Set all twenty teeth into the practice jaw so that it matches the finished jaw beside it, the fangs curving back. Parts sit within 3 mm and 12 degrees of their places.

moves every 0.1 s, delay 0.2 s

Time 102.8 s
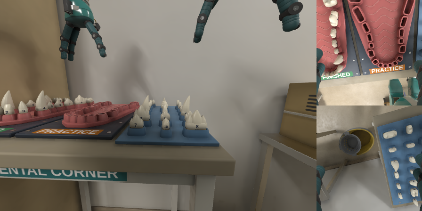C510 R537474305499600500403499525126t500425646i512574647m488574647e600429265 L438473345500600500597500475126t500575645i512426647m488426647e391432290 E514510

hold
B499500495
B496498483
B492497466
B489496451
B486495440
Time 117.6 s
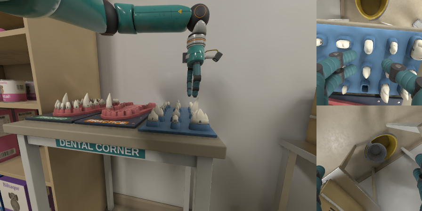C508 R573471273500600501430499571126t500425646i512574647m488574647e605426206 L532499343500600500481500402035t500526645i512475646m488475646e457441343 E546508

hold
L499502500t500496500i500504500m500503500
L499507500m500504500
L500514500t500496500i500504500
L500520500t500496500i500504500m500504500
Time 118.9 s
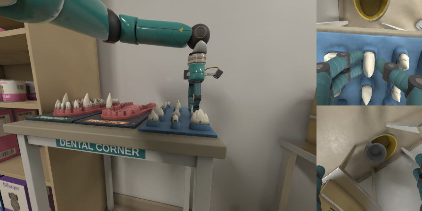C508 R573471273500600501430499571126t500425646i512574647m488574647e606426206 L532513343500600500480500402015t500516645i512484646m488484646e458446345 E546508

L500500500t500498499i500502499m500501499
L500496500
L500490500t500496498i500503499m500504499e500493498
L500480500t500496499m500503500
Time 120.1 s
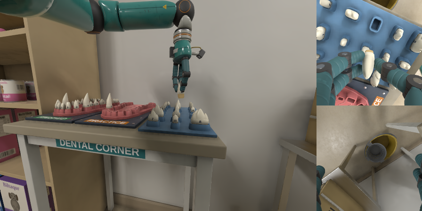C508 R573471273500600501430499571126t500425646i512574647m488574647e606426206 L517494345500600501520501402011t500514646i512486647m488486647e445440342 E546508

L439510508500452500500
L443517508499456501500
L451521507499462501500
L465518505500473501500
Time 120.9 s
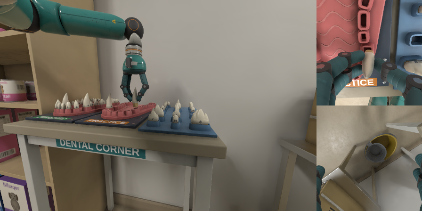C508 R573471273500600501430499571126t500425646i512574647m488574647e606426206 L477504350499600500596500471011t500514646i512486647m488486647e408446327 E546508

L501500500
L501500500500500501500
L501501500499500503500
L501502500498500504500
L500505500
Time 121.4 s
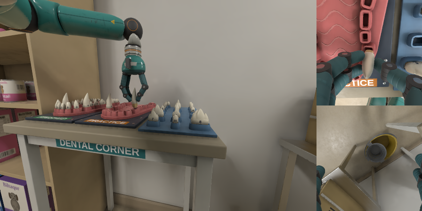C508 R573471273500600501430499571126t500425646i512574647m488574647e606426206 L477504350499600500596501472011t500514646i512486647m488486647e407447326 E546508

L500508500
L500509500
L500509500
L500507500
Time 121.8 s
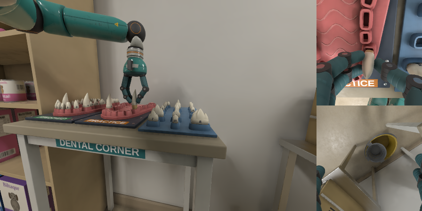C508 R573471273500600501430499571126t500425646i512574647m488574647e606426206 L477506350496600498596504472011t500514646i512486647m488486647e409446328 E546508

L500505500
L500503500
hold
hold
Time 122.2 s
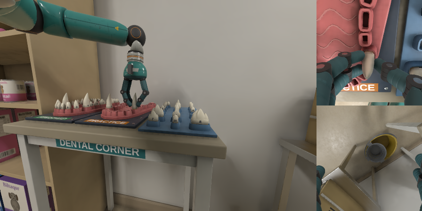C508 R573471273500600501430499571126t500425646i512574647m488574647e606426206 L477509351496600498596504472011t500514646i512486647m488486647e409446328 E546508

L500501500t500498499
L500502500t500499500i500501500m500501500
Lt500501500i500499500m500499500
L500501500t500502500i500498500m500498500
L500498500t500504500i500496500m500496500
L500494500t500505500i500495500m500495500
L500487500t500505500
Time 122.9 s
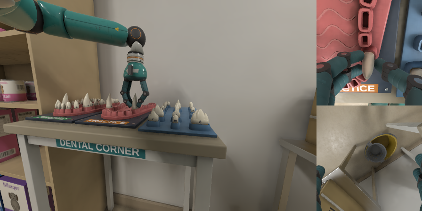C508 R573471273500600501430499571126t500425646i512574647m488574647e606426206 L477510351496600498596504472013t500515646i512485647m488485647e409446328 E546508

L500480500t500503500i500498500
L501473501
L503470503500503500500
L509471511500512500500
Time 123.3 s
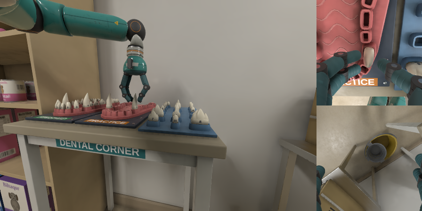C508 R573471273500600501430499571126t500425646i512574647m488574647e606426206 L477503351496600498596503472023t500521646i512480647m488480647e409446328 E546508

L517475520499523499500
L526482530499534499500
L532491538500542499500e537491519
L536504542500546498500
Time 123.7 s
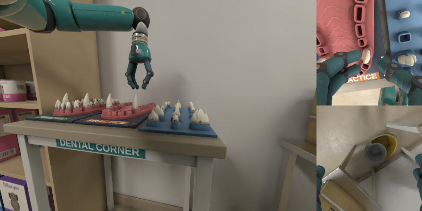C508 R573471273500600501430499571126t500425646i512574647m488574647e606426206 L483491357497600498586502450024t500521646i512480647m488480647e414445331 E546508

L536514542500548498500
L535527542501548498500
L535533541501546498500
L529534535501539498500e538509512
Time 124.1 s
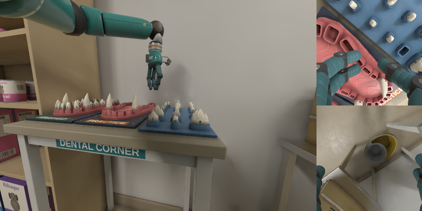C508 R573471273500600501430499571126t500425646i512574647m488574647e606426206 L498494374498600499535500406024t500521646i512480647m488480647e431443339 E546508

L521529526501530499500
L512520515502518499500
L505513507501508499500
L501506502
